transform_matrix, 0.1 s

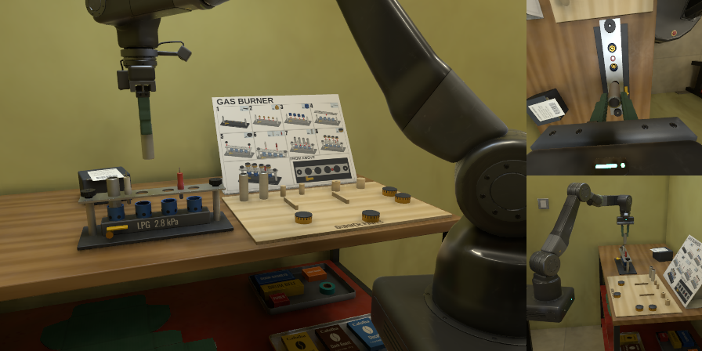R 417 527 226, 0 0 -100, -97 -25 0, 23. Base. Camera -409 337 325, 97 -6 -24, -6 -100 -1
matrix: 0.246 -0.969 0.000 0.417 -0.969 -0.246 -0.004 0.527 0.004 0.001 -1.000 0.226; gripper: 0.023
base: 0.000 0.000 0.000

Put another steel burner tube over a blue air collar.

matrix: 0.247 -0.969 0.000 0.412 -0.969 -0.247 0.000 0.536 0.000 0.000 -1.000 0.213; gripper: 0.000
